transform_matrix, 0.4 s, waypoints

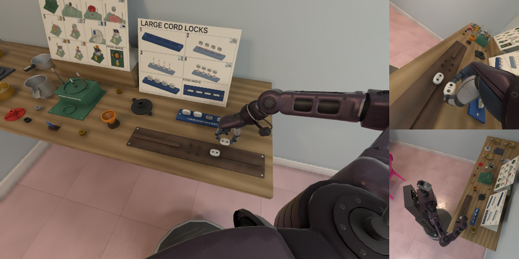R 361 -245 57, -14 10 -99, 60 80 0, 19, tips 13 17 104, 12 61 105, 6 37 57, -9 35 50, -18 34 45. Base. Head -22 54. Camera 117 -31 551, 54 -22 -81, -38 -93 0
matrix: -0.787 0.601 -0.139 0.361 0.593 0.799 0.101 -0.245 0.172 -0.003 -0.985 0.057; gripper: 0.019; thumb: 0.013 0.017 0.104; index: 0.012 0.061 0.105; middle: 0.006 0.037 0.057; ring: -0.009 0.035 0.050; little: -0.018 0.034 0.045
base: 0.000 0.000 0.000
head: -0.389 0.951

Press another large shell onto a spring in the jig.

matrix: -0.770 0.602 0.211 0.427 0.580 0.799 -0.160 -0.245 -0.265 -0.001 -0.964 0.070; gripper: 0.004; thumb: 0.013 0.022 0.103; index: 0.013 0.055 0.104; middle: 0.006 0.037 0.056
